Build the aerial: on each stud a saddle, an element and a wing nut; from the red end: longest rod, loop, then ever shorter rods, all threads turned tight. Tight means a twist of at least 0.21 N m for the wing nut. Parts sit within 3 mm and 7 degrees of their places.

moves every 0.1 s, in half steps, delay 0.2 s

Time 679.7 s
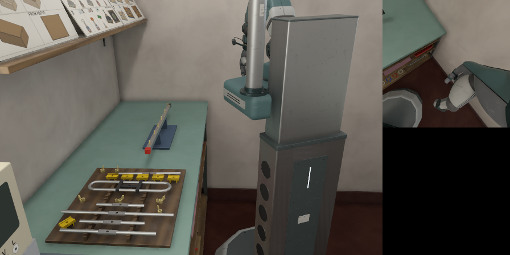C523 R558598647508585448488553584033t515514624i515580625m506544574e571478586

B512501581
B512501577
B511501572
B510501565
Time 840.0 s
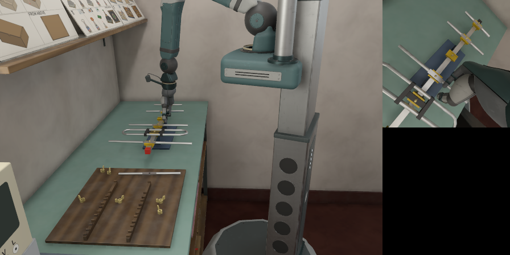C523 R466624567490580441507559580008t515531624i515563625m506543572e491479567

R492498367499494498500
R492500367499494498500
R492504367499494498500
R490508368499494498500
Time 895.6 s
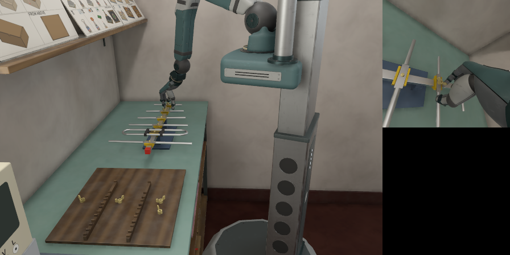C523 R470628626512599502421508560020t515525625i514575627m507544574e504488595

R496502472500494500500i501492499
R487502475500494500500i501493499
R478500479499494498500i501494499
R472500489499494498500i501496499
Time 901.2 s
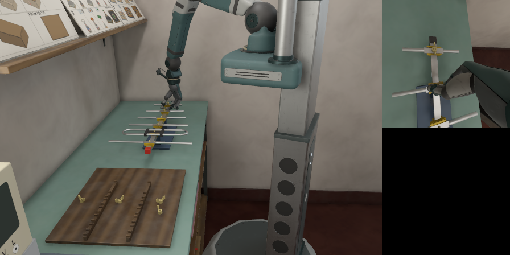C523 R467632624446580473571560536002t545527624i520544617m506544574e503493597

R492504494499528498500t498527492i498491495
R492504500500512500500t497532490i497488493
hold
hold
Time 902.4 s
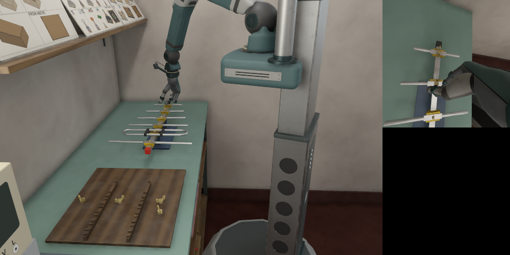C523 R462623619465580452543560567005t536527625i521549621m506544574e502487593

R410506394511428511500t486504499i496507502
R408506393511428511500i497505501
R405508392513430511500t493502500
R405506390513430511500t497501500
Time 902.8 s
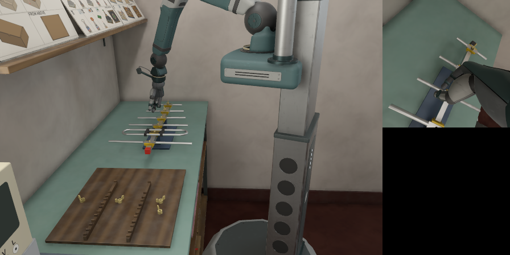C523 R446624601483582446506556583006t520531625i517559625m506544574e492489580

R406506389513430511500
R406506387513432511500
R406506387514434513500
R408506387515434515500
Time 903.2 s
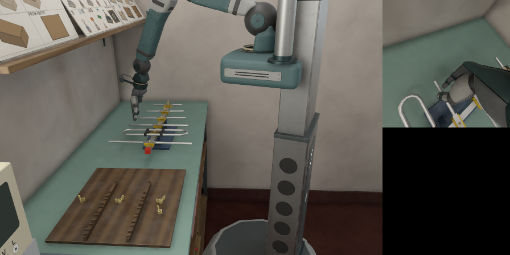C523 R426626577506587451456546577005t515532625i516561625m506544574e484493566

R415506383515434515500
R424506376516432514500
R438506368517430516500
R455506363519428517500
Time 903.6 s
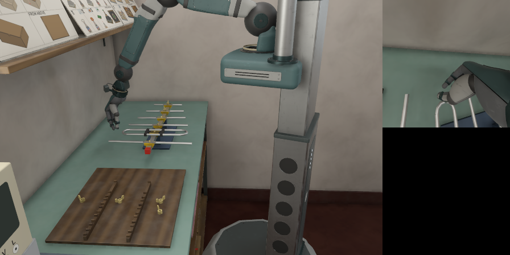C523 R409628554518593467421534551005t515532625i516561625m506544574e478500552

R474506358520426519500
R490508353521426521500
R501510350521426523500
R508510352523428523500
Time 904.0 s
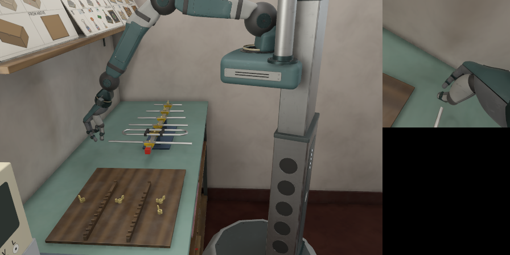C523 R402629527517598491402518508005t515532625i516561625m506544574e477504536

R513508353523428523500
R513508353524430525500
R513510353522432527500
R513512355522434527500
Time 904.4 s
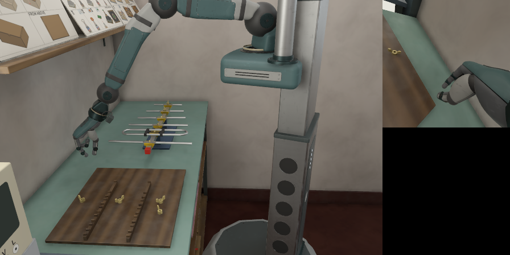C523 R403631502503599511407507465005t515532625i516561625m506544574e478506520

R513514368522440525500
R512516387517450524500
R510520418511464518500
R506524448508478512500
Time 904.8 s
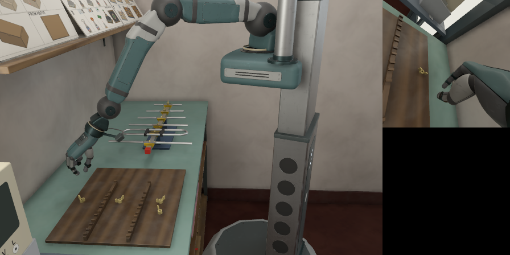C523 R404634473474594523433500425005t515532625i516561625m506544574e482513506

R504518476
R502506491
hold
R502498499500500500500
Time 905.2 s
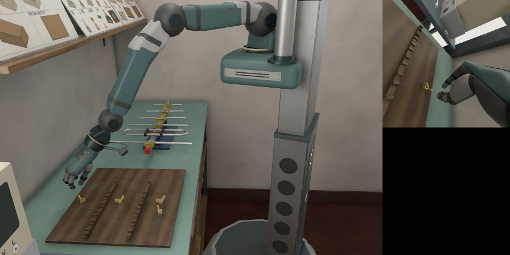C523 R404637466467591524441500419005t515532625i516561625m506544574e483517503

R500502500
R500510500
R502520499
R502530499
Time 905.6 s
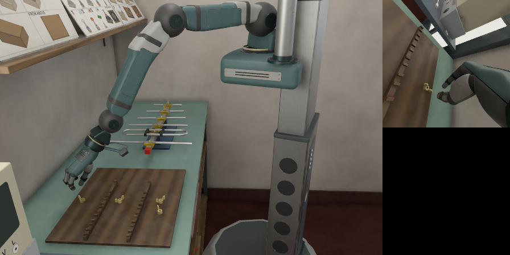C523 R404638466467592524441500419005t515532625i516561625m506544574e483518503

R502538499
R500536500
R500530500
R502520501
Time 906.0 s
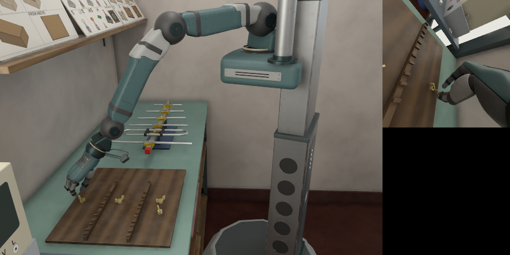C523 R404645466467592524441500419005t515532625i516561625m506544574e483525503

R500512500
hold
hold
hold
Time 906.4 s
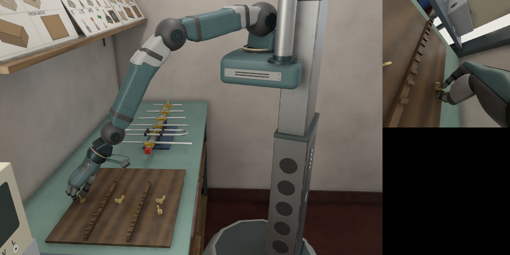C523 R404648466467592524441500419005t515532625i516561625m506544574e483528503

hold
Rt500506500i500496500
hold
Rt499506500i500495500
Rt500505500i501495500
Rt500505500i501495500
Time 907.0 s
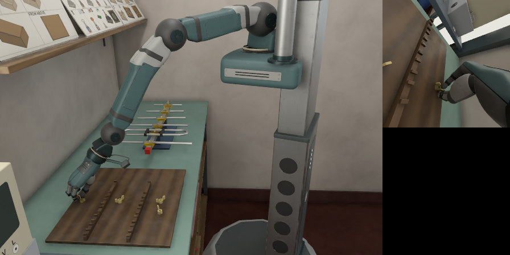C523 R404648466467592524441500419000t515537625i516557625m506544574e483528503

Rt500505500i501495500
Rt501506498i501495498
Rt501510496i501490496m500500497
Rt502514494i502487494
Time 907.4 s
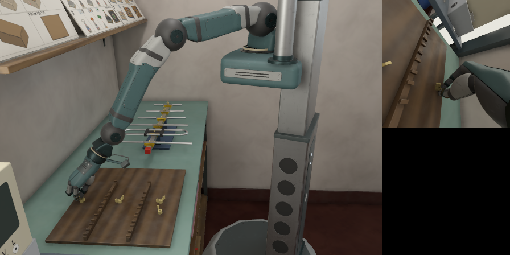C523 R404647466467592523441500419000t515540625i517554626m506544574e483528503

Rm500500497
R500494500t501514495i502487495m500500497
R500484500m500500497
R500462500m500500497
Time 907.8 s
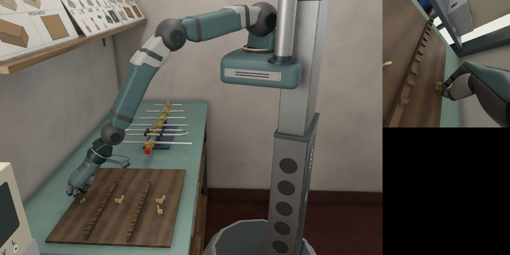C523 R404648466467592524441500419000t515541624i516554625m507544571e483528503

R502440501
R497422518500504500500t502513495i502486494m500500497
R489420549500508500500
R478434583500514500500
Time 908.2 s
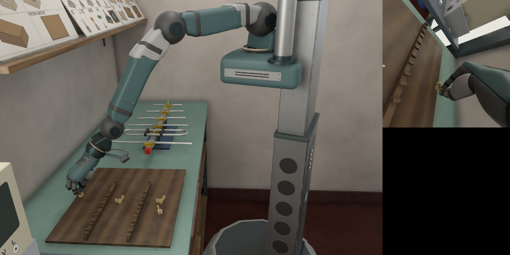C523 R404636467467591523441499419000t515541624i516554626m507544567e483516503

R471458610500518500500i502487495m500500497
R469480625501522498500
R467490632501522498500
R468494631500522500500
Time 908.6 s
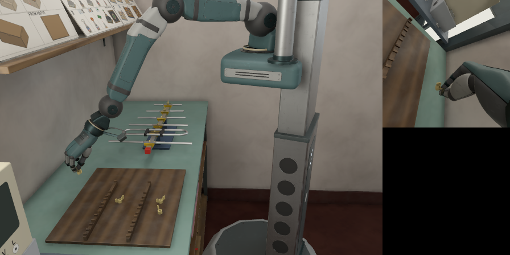C523 R400627484469591527433499426000t515541624i516554625m507544564e481505513

R472494635500522500500
R480494635500522500500
R492496635500522500500
R509496635500522500500
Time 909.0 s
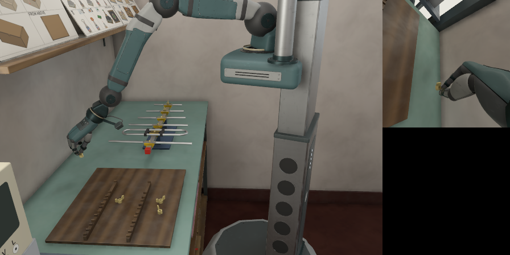C523 R394625514475592532421500439000t515542624i516554625m507544563e478503526

R525496632500522500500
R542494625500522500500
R559496621500520500500
R573496612502520499500
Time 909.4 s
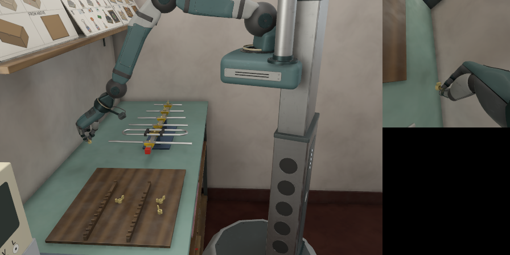C523 R398625537480592535413499450000t515542624i516554625m507544563e478499539

R584498607502520499500
R589496602500520500500
R592498599500522500500
R592498599499522498500
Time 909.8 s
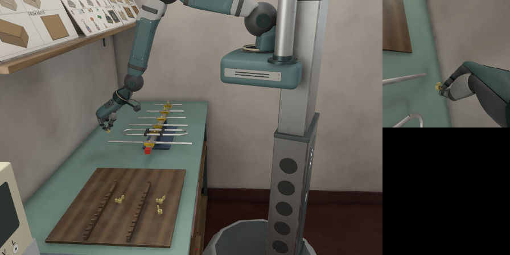C523 R414624558485592537407499463000t515542624i516554625m507544563e480492551

R592498599501522498500
R592498599502524499500
R592498599500526500500
R593498601500528500500
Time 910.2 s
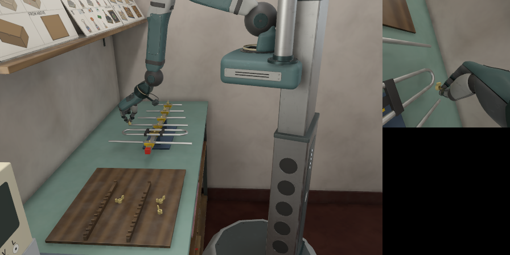C523 R433623577491592539402500478000t515542624i516554625m507544563e485488563

R593500601501528498500
R584502591501526498500
R569506574500522500500
R546510552500516500500t503513496i502486495m500501499
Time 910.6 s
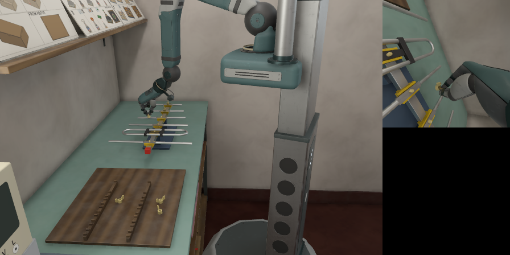C523 R454623598500592540400500500000t515542624i516554625m507544563e491486576

R527512530
R511510516502502499500
hold
hold
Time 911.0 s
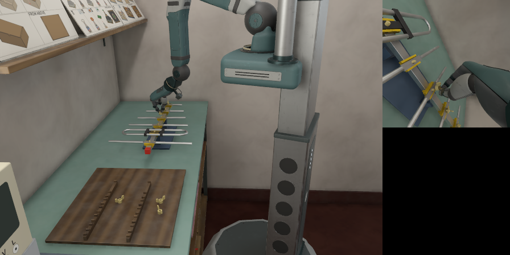C523 R460625605503592540400500507000t515541625i516554626m507545562e493488582

hold
hold
R504504499503502510500
R505508496507504517500
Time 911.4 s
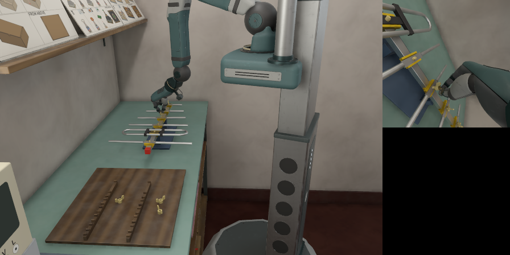C523 R460626605502591541400499507000t515541625i516554626m507545562e494488582

R504510499506504513500
R501508502
R499504502
R498502499500500500500
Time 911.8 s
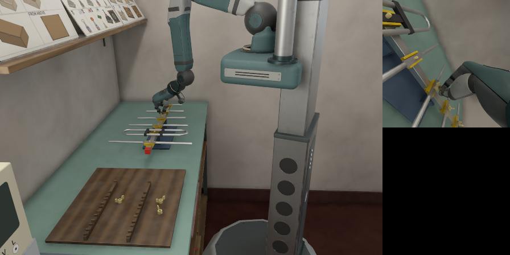C523 R461627605496590543401492509000t515541625i516554626m507545562e492492583

R499500496
R501500496
R504500499
R504500501
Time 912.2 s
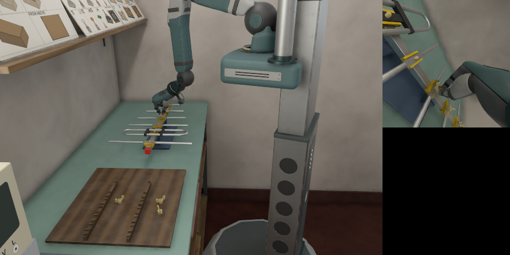C523 R461627605496590543401491509000t515541625i516554626m507545562e492492583

R501500504
R499502502
R498502501
R499502498
